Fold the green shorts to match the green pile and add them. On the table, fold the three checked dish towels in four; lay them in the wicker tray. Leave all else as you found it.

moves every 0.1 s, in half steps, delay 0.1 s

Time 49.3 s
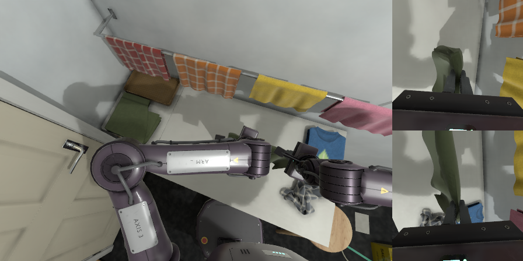C571 R572672281507592539540462583008e634584237 L531672298508590544539457581009e457585262

B509523515
R490498499501500498500 B513537524
B517546531
R483496501 B519551534
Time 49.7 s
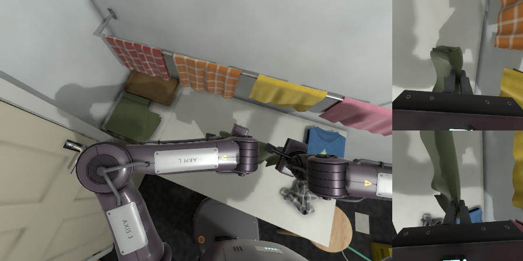C571 R561672286504592540537462585008e622583246 L519672302506590544536457583009e444585263

B518549533
B515542528
B511530521
B506515511
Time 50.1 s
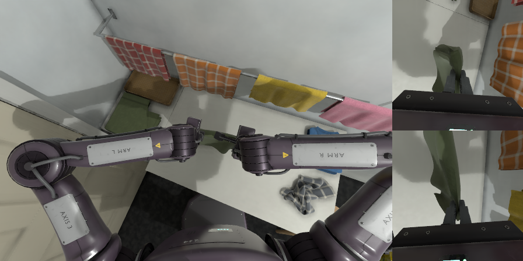C571 R525672299502592540527461588008e595584262 L482673310503590544527457586009e415585263

B504507506
B508512510
B516526520
B523538529
